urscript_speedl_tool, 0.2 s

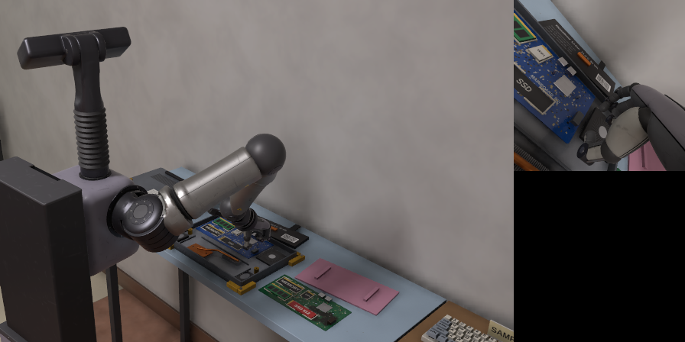R 23 942 1517, 2 100 8, 70 -7 71, 21, tips 14 16 90, 14 62 92, 5 36 62, -8 34 55. Base. Camera 991, 1 43 90, 100 -3 0

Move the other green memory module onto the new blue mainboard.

speedl(in_tool([-0.225, -0.094, -0.007, 0.10, 0.07, 0.01]), a=5)
rq_move(190)
set_thumb([0.000, 0.000, 0.000])
set_index([0.000, 0.000, 0.000])
set_middle([0.000, 0.000, 0.000])
set_ring([0.000, 0.000, 0.000])
set_base([0.000, 0.000, 0.00])
